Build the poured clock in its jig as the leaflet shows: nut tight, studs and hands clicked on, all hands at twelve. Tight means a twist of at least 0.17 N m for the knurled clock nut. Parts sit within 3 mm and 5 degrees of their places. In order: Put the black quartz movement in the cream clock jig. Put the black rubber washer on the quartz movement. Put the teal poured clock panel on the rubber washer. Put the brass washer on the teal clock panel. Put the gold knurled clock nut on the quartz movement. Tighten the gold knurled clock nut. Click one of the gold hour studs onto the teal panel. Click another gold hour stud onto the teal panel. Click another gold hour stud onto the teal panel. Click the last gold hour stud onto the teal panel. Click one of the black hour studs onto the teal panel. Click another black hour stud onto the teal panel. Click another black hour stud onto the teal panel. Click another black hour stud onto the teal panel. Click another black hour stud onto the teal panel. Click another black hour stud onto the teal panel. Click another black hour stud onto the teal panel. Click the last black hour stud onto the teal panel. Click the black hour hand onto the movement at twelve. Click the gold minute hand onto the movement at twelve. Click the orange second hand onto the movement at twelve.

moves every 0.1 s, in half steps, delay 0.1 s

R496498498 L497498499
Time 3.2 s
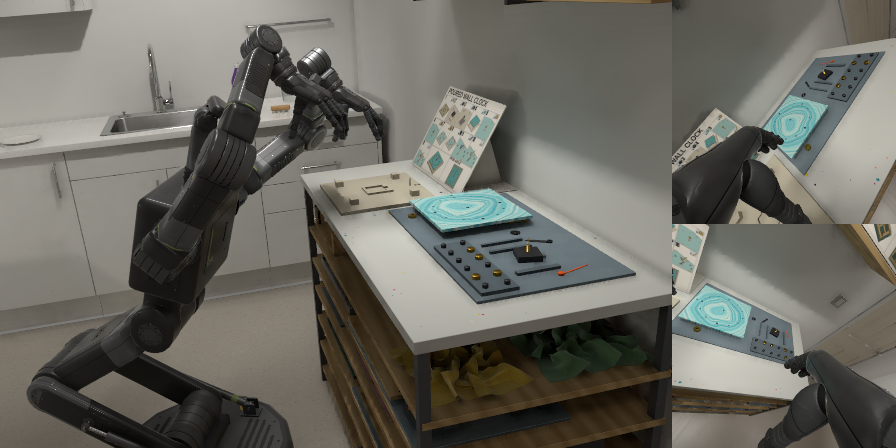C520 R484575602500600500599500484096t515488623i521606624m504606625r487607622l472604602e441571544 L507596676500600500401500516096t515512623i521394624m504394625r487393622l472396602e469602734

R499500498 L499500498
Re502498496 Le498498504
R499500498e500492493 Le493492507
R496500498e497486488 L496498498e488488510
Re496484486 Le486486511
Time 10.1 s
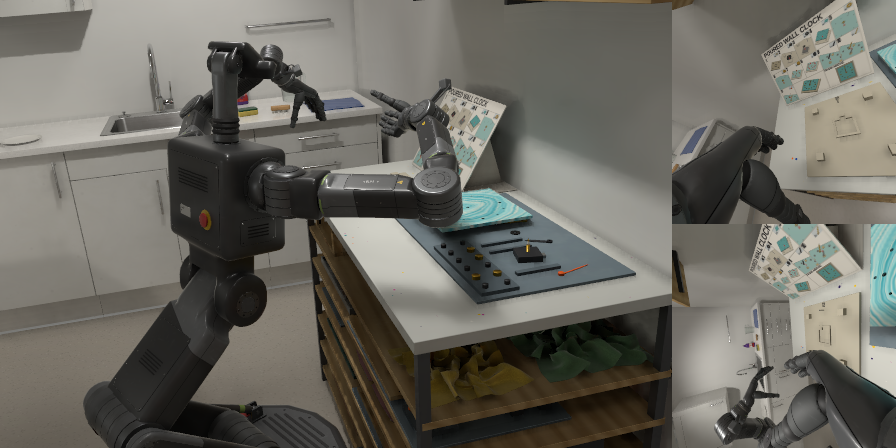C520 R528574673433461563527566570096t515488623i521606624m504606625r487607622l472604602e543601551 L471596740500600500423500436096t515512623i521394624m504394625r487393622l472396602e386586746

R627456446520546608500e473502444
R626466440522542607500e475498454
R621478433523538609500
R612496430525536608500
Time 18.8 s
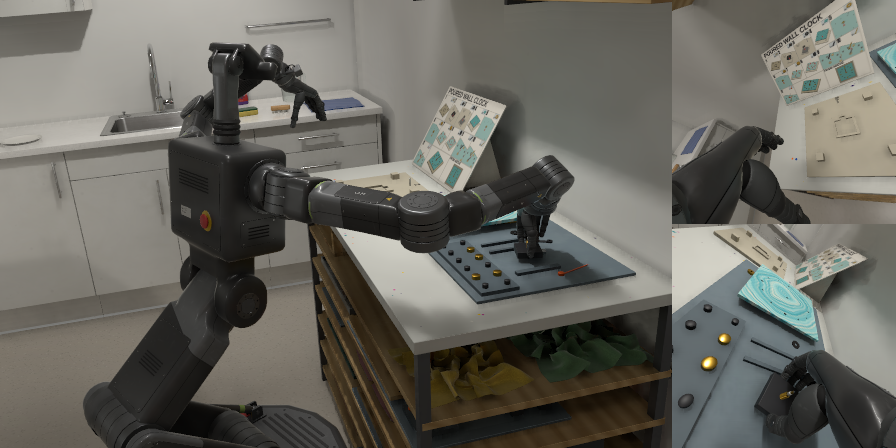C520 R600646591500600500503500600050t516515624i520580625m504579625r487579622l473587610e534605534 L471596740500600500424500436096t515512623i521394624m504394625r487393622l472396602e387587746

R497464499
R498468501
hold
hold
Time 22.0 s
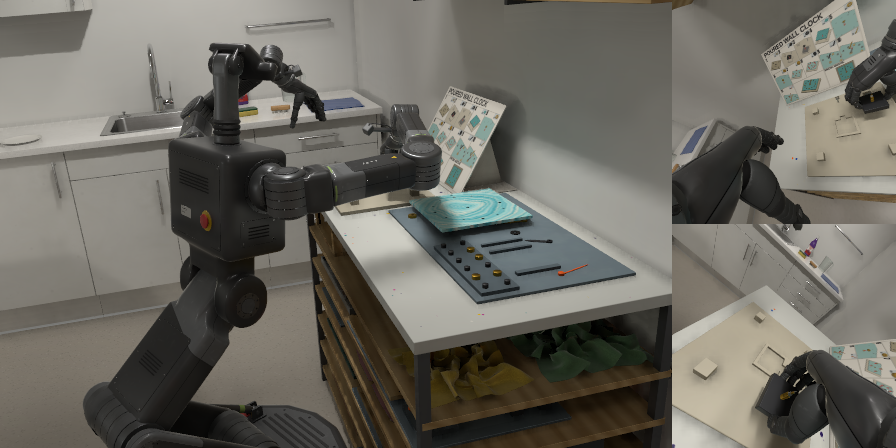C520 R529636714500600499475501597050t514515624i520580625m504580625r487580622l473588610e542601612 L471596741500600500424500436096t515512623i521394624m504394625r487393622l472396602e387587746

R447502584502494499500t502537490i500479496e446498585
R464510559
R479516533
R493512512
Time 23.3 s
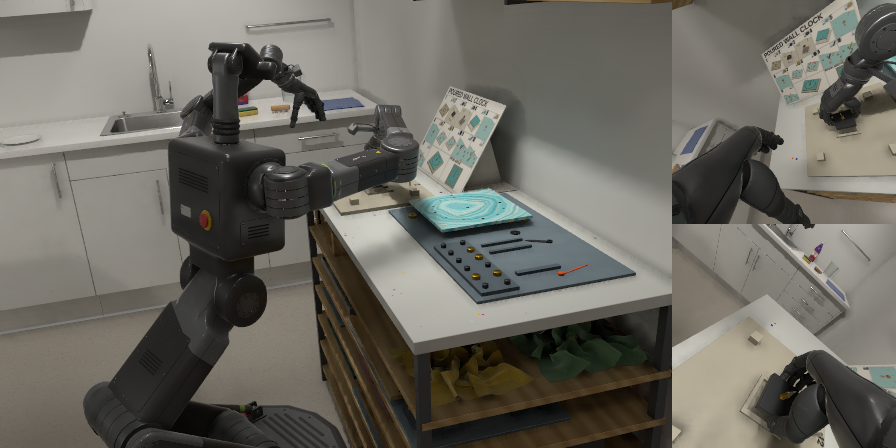C520 R519639730500600500472500596050t515515624i521580625m504580625r487580622l473588610e531601631 L471596741500600500424500436096t515512623i521394624m504394625r487393622l472396602e387586746

hold
R499508498498502497500
R498516501496504491500
R497522502495502489500
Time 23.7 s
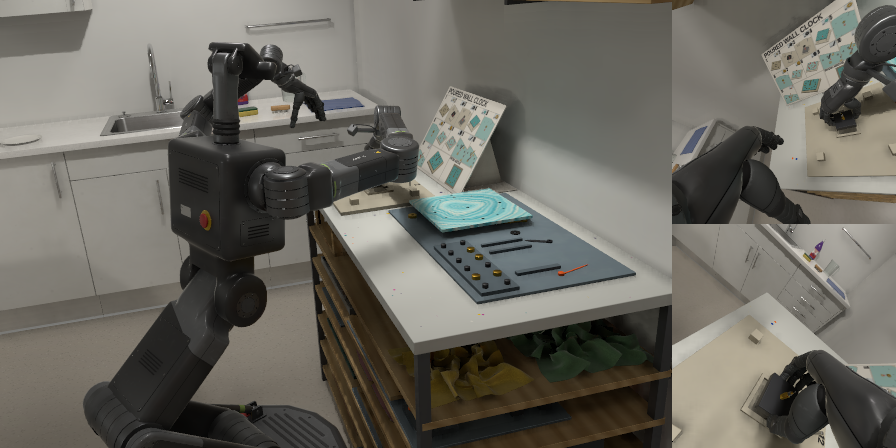C520 R520641730502600498473502596050t515515624i521580625m504580625r487579622l473588610e531601631 L471596741500600500423500436096t515512623i521394624m504394625r487393622l472396602e387586746

R496518500496500491500
R496516498496500493500
R498510497497500495500
R499506498498500497500
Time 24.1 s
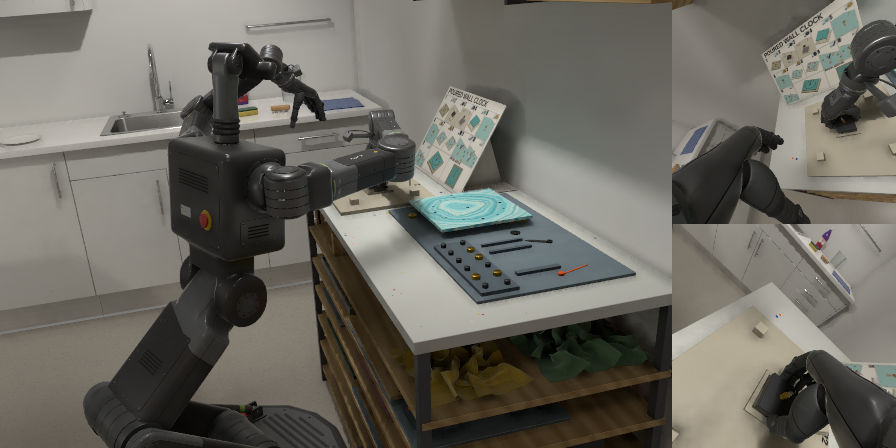C520 R519645731508600495474507596050t515515624i521580625m504580625r487579622l473588610e529602633 L471596741500600500424500436096t515512623i521394624m504394625r487393622l472396602e387586746

R499504498
hold
R496498498
R496498500
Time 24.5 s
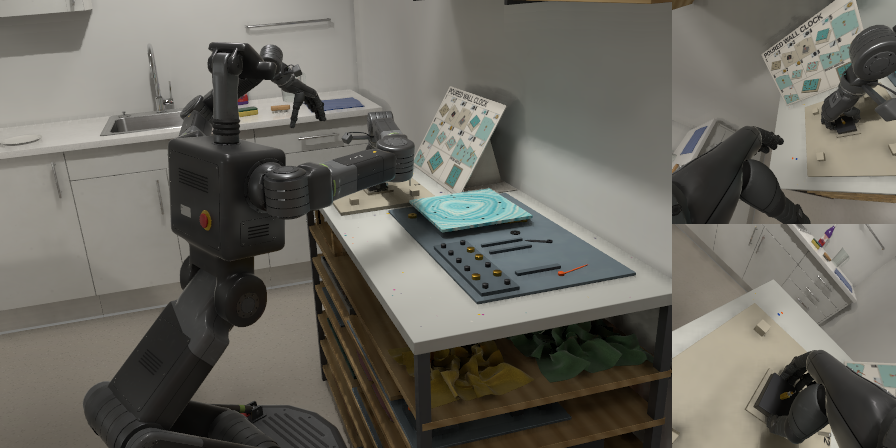C520 R519646731509599494474508596050t515515624i521580625m504580625r487579622l473588610e529602634 L471596741500600500423500436096t515512623i521394624m504394625r487393622l472396602e387586746

R496498500
R496498498501500502500
R498498497503500505500
R500500496504500507500
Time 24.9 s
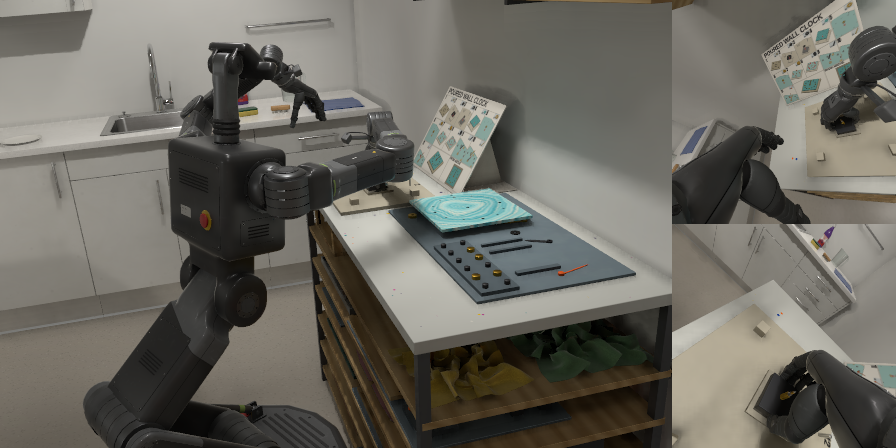C520 R518646732508600495474507596050t515515624i521580625m504580625r487579622l473588610e528602634 L471596741500600500423500436096t515512623i521394624m504394625r487393622l472396602e387586746

R501502494505500508500
R503502493507500510500
R503504493507500510500
R503504493
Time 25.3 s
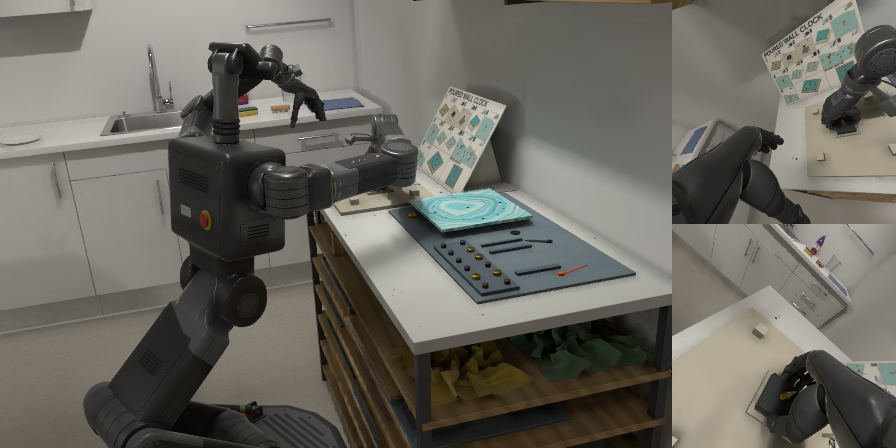C520 R519647731502600499474501597050t515515624i521580625m504580625r487579622l473588610e530604632 L471596741500600500423500436096t515512623i521394624m504394625r487393622l472396602e387586746

R502502496
hold
R501502497
hold
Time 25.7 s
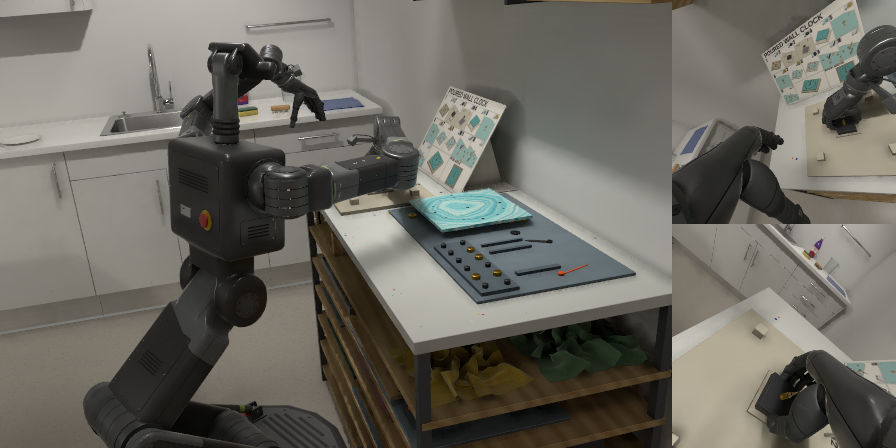C520 R519647731500600500474500597050t515515624i521580625m504580625r487579622l473588610e531606631 L471596741500600500424500436096t515512623i521394624m504394625r487393622l472396602e387586746

hold
R501502497500500500500t502528493i500483497m500491498r500496500
Rt501510499i500494500m500497500r500499500
Rt500499500i500501500m500501500r500501500
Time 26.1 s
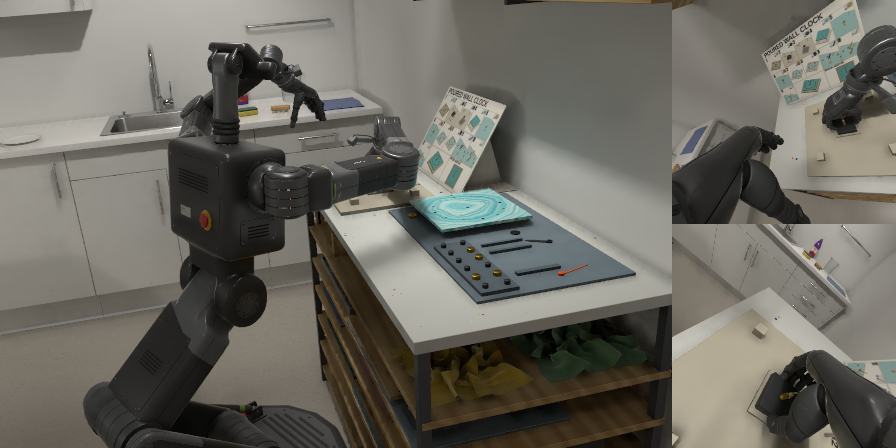C520 R519647731500600500474500597050t515515624i521580625m504580625r487579622l473588610e531606631 L471596741500600500424500436096t515512623i521394624m504394625r487393622l472396602e387586746

Rt500499500i500501500m500501500r500502500l500502500
Rt500499500i500502500m500502500r500502500l500502499
Rt500498500i500502500m500502500r500503500l500503499
Rt500494500i500505500m500506500r500506500l500506498
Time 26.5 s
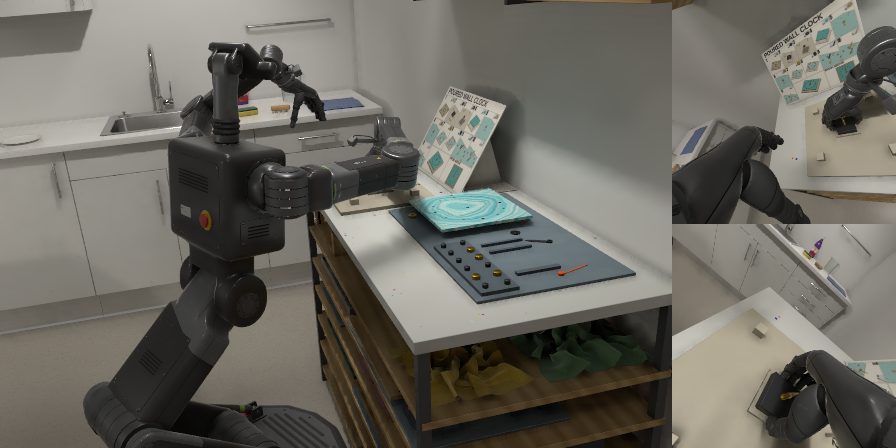C520 R519648731500600500474500597055t515512624i521582625m504582626r487581622l473589609e531606631 L471596741500600500423500436096t515512623i521394624m504394625r487393622l472396602e387586746

R501496497t500492500i500507500m500507500r500506500l500506498
Rt500495500i500504500m500507500r500504500
Rt500499500i500501500m500502500
R501494497i500498500m500498500l500499500
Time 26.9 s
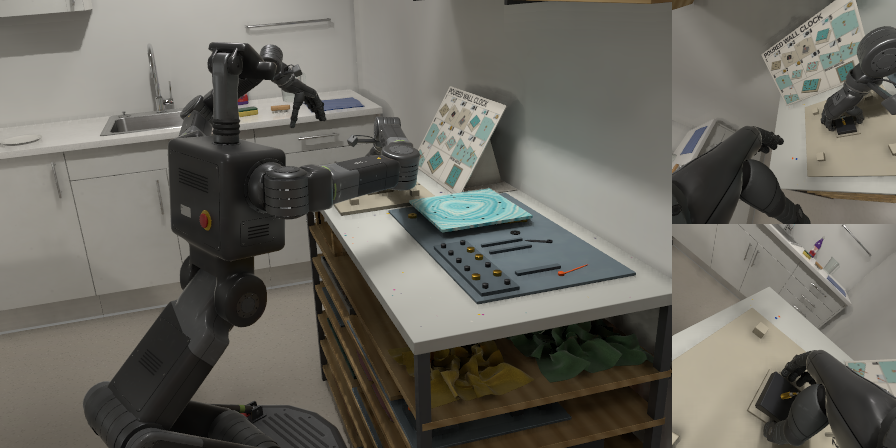C520 R519648731500600500474500597068t515506624i521588625m504589626r487587622l473595607e531606631 L471596741500600500423500436096t515512623i521394624m504394625r487393622l472396602e387586746

R501486497l500498501
R499472498t500501500l500497501
R498458497l500497501e499472503
R498448497l500496501
